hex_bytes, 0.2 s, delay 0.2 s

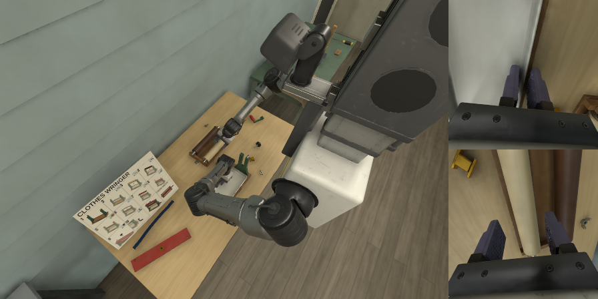R 27 1101 744, -33 94 3, -77 -29 57, 60. L 32 1164 514, -12 98 -17, -81 0 59, 16. Base. Camera 1203, 4 85 53, 100 -4 0

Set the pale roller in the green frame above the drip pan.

8028059328027E47F55C9800800800800800800BDD800800800
